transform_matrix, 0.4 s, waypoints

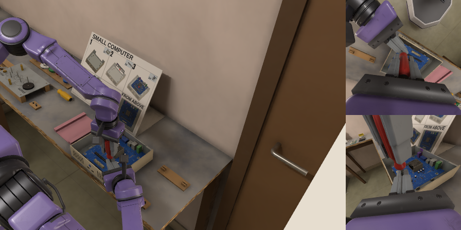R 413 -109 89, 39 87 -31, 91 -41 0, 5. L 413 -108 157, 1 0 -100, -33 94 0, 24. Base. Camera -56 -701 974, 60 45 -66, 65 -75 8
right matrix: 0.127 0.911 0.392 0.413 0.283 -0.412 0.866 -0.109 0.951 0.001 -0.310 0.089; gripper: 0.005
left matrix: -0.944 -0.329 0.013 0.413 -0.329 0.944 0.003 -0.108 -0.013 -0.002 -1.000 0.157; gripper: 0.024
base: 0.000 0.000 0.000

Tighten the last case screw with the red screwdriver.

right matrix: 0.129 0.911 0.393 0.414 0.280 -0.413 0.866 -0.110 0.951 -0.002 -0.309 0.089; gripper: 0.006
left matrix: -0.758 0.652 -0.004 0.414 0.652 0.758 0.000 -0.108 0.003 -0.002 -1.000 0.156; gripper: 0.012
